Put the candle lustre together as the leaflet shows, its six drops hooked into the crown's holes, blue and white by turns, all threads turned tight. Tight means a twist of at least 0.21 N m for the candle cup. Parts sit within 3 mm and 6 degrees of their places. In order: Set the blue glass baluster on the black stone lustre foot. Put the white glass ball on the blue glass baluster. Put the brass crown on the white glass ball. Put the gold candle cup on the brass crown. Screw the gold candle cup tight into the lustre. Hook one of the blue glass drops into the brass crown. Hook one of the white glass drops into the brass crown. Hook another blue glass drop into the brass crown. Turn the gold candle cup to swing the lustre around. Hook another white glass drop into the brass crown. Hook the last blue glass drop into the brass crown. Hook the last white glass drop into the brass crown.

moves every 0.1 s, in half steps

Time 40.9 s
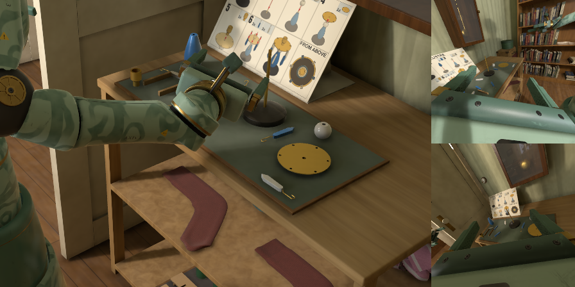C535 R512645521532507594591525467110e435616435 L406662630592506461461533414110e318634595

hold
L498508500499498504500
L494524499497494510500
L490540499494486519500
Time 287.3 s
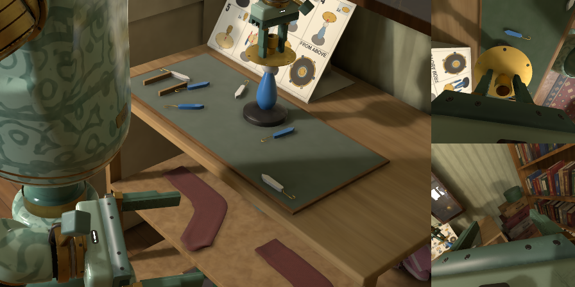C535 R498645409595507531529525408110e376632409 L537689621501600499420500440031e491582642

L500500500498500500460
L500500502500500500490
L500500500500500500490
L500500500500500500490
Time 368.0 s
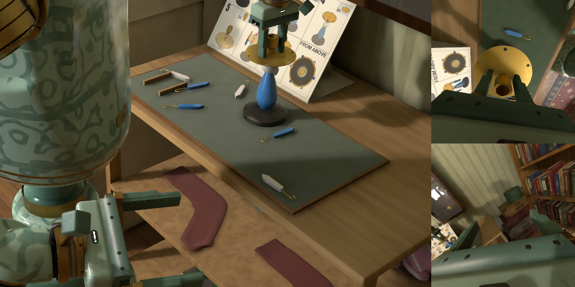C535 R498645409595507531529525408110e376632409 L537689621500600499420500440044e491582643

hold
L500500500500500500460
L500500500500500500460
L500500500500500500470
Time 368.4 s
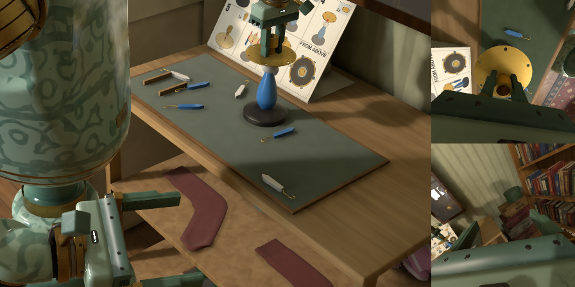C535 R498645409595507531529525408110e376632409 L537689621500600499420500440029e491582643

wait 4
L500502500
hold
hold
hold
L500502500500500500515
L500500500
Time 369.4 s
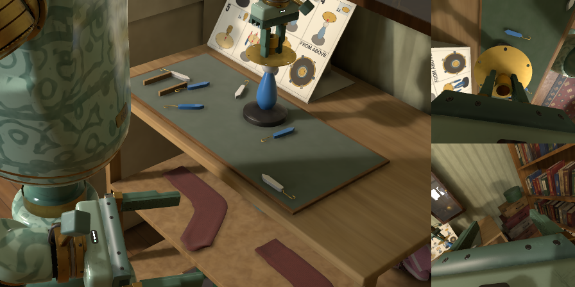C535 R498645409595507531529525408110e376632409 L537689621500600499420500440044e491582642

hold
hold
L500500500500500498460
L500500500500500498460
L498500500500500500464
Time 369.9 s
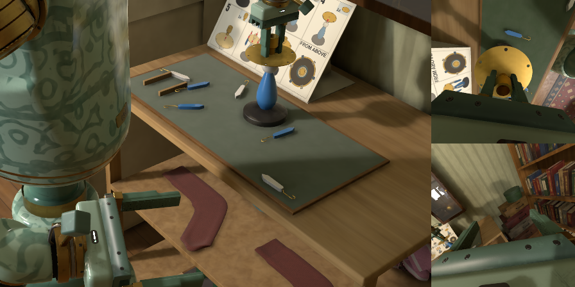C535 R498645409595507531529525408110e376632409 L537689621501600499420500440029e491582643

hold
hold
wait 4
L500502500500500500515
L500500500
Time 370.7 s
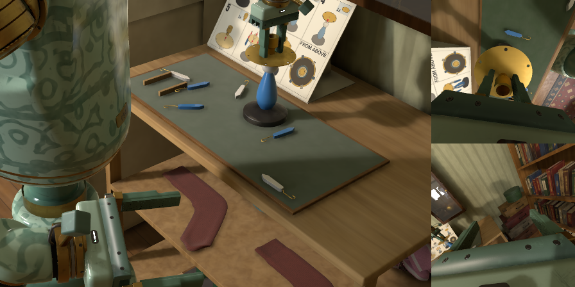C535 R498645409595507531529525408110e376632409 L537689621501600499420500440044e491582643

hold
hold
L500500500500500500460
L500500500500500500460
L500500500500500500464
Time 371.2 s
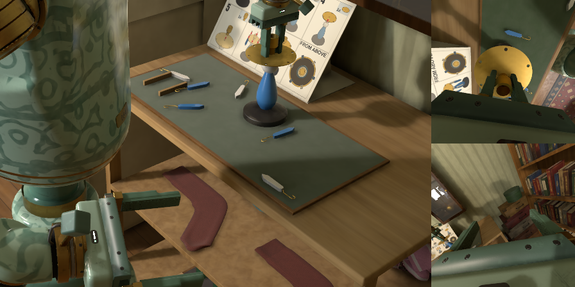C535 R498645409595507531529525408110e376632409 L537689621500600499420500440029e491582642

hold
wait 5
L500502500500500500515
hold
L500500500
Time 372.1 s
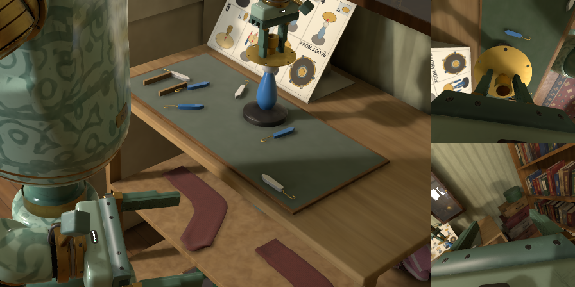C535 R498645409595507531529525408110e376632409 L537689621500600499420500440044e491582642

hold
L498500500500500500460
L498500500500500500460
L500500500500500500470
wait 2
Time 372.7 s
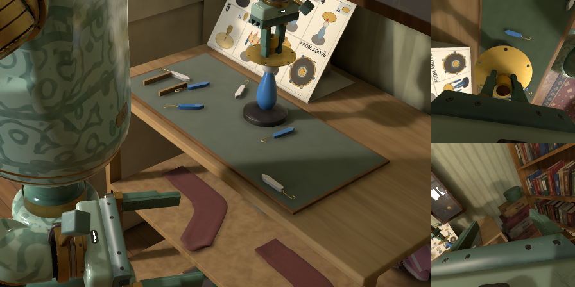C535 R498645409595507531529525408110e376632409 L537689621500600499420500440029e491582642

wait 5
L500502500
hold
hold
L498502500500500500515
hold
L500500502
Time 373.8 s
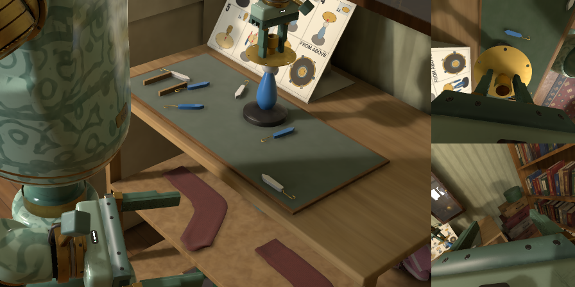C535 R498645409595507531529525408110e376632409 L537689621500600499420500440044e491582642

L500500502
hold
L498500500500500500460
L500500500500500500460
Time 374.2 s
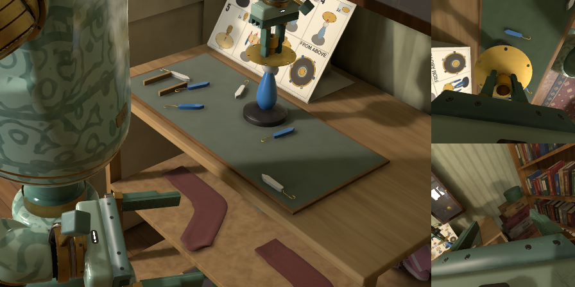C535 R498645409595507531529525408110e376632409 L537689622500600499420500440029e491582643

L500500500500500498471
hold
hold
L500500500500500500500
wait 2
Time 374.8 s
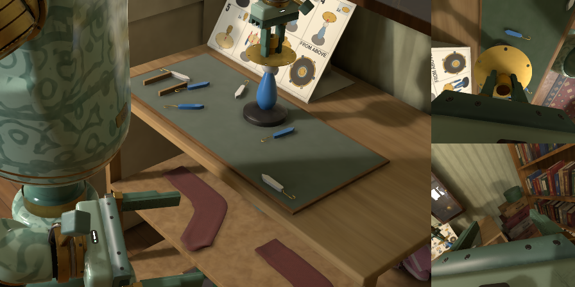C535 R498645409595507531529525408110e376632409 L537689622500600499420500440029e491582643

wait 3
L500502500
hold
hold
L500502500500500500515
hold
L500500500
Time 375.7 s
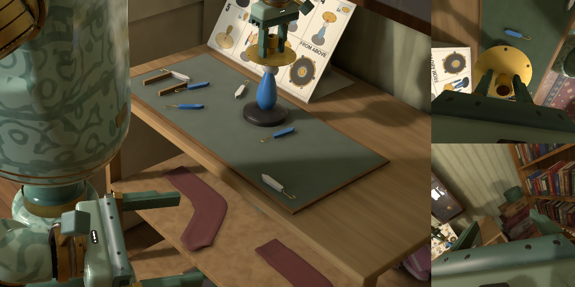C535 R498645409595507531529525408110e376632409 L537689621500600499420500440044e491582642

hold
hold
L500500500500500500460
L500500500500500500460
L500500500500500500471
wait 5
L500502500
hold
hold
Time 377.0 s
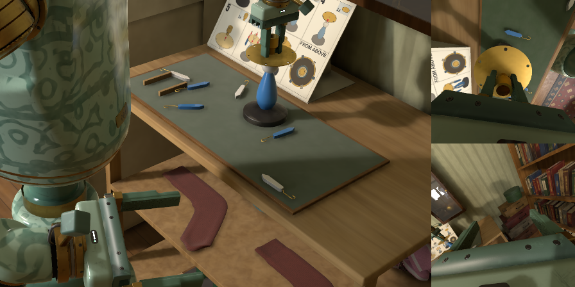C535 R498645409595507531529525408110e376632409 L537689621500600499420500440029e491582642

L500502500500500500515
hold
L498500500
hold
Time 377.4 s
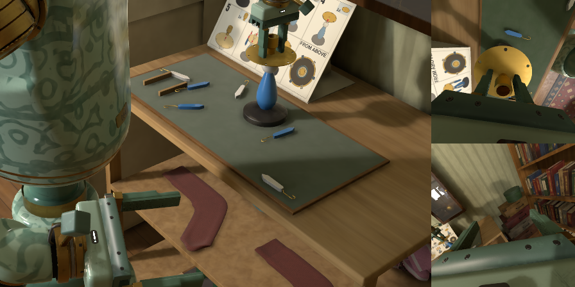C535 R498645409595507531529525408110e376632409 L537689621500600499420500440044e491582642

hold
hold
L500500500500500500460
L500500500500500500460
L500500500500500500460
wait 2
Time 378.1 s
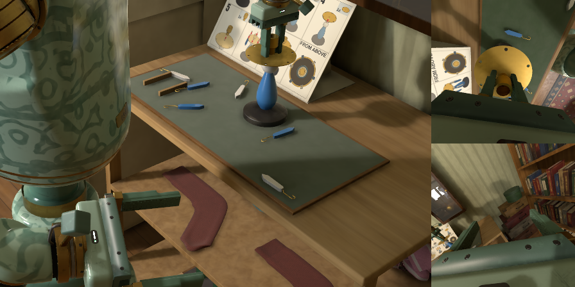C535 R498645409595507531529525408110e376632409 L537689621500600499420500440029e491582642

L500500500498500500471
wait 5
L500502500
hold
hold
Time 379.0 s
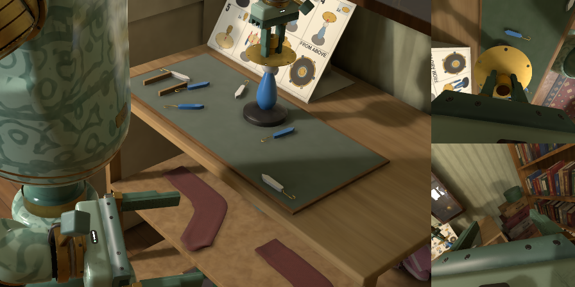C535 R498645409595507531529525408110e376632409 L537689621500600499420500440029e491582643

L498502500500500500515
hold
L500502500
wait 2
L500500500500500500460
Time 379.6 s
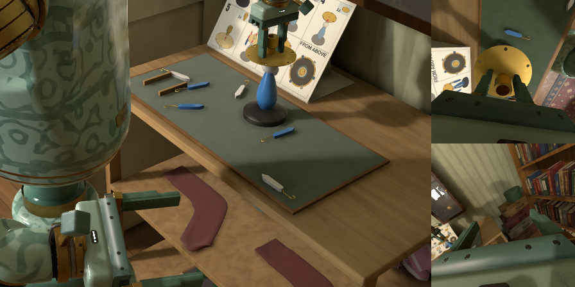C535 R498645409595507531529525408110e376632409 L537689621500600499420500440044e491582643

L500500500500500500460
L500500500500500500465
L500500500
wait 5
L500502500
hold
hold
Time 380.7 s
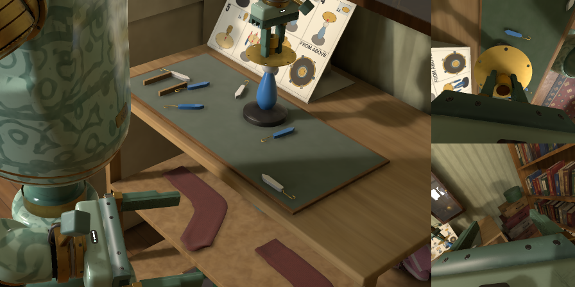C535 R498645409595507531529525408110e376632409 L537689621500600499420500440029e491582642

L500502500500500500515
hold
hold
L498500500
L498500500500500500460
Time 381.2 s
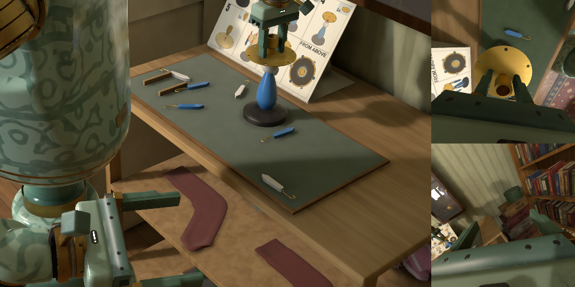C535 R498645409595507531529525408110e376632409 L537689621500600499420500440044e491582642

L500500500500500500460
L500500500500500500460
L500500500500500500490
L500500500500500500490
L500500500500500500490
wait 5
L500502500
hold
hold
L500502500500500500515
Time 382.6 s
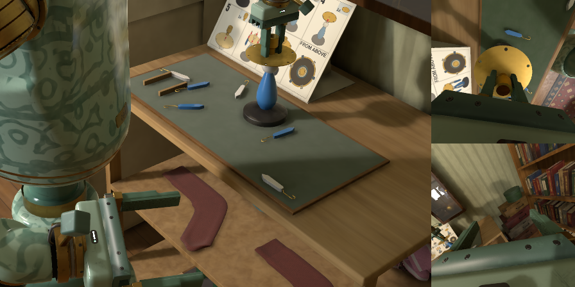C535 R498645409595507531529525408110e376632409 L537689621500600499420500440029e491582642

hold
L498500500
hold
hold
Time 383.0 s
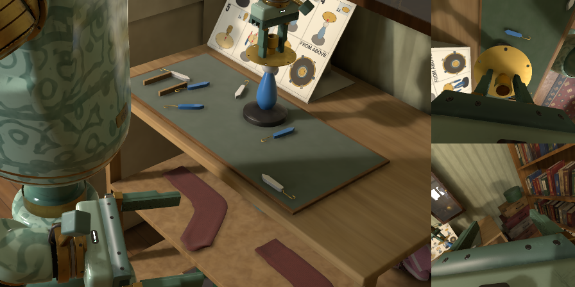C535 R498645409595507531529525408110e376632409 L537689621500600499420500440044e491582642

L500500500
L500500500500500500460
L500500500500500500460
L500500500500500500471
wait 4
L500502500
hold
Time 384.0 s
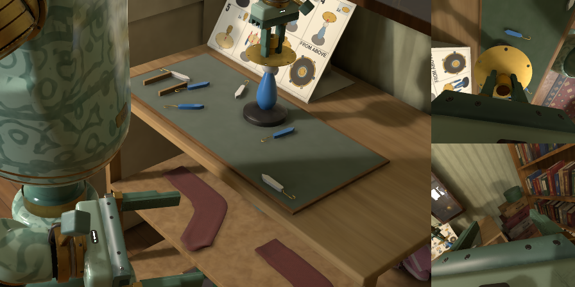C535 R498645409595507531529525408110e376632409 L537689621500600499420500440029e491582642

hold
L500502500500500500515
hold
L500500500
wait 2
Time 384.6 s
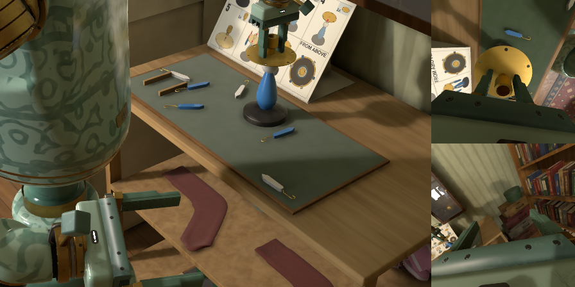C535 R498645409595507531529525408110e376632409 L537689621500600499420500440044e491582642

L498500500500500500460
L498500500500500500460
L500500500498500500471
hold
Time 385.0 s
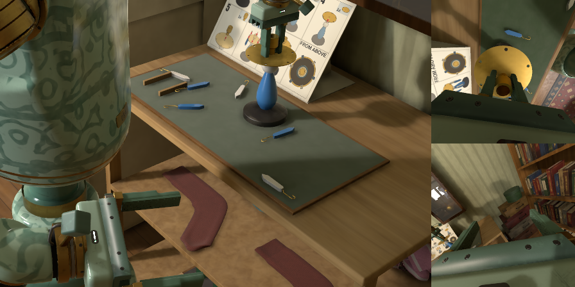C535 R498645409595507531529525408110e376632409 L537689621500600499420499440029e491582642

hold
L500500500500500500500
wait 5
L498502500
hold
hold
L500502500500500500515
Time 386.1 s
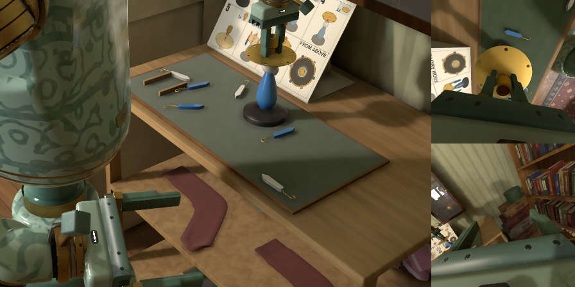C535 R498645409595507531529525408110e376632409 L537689621500600499420500440031e491582642

hold
L498500502
hold
L500500500500500500460
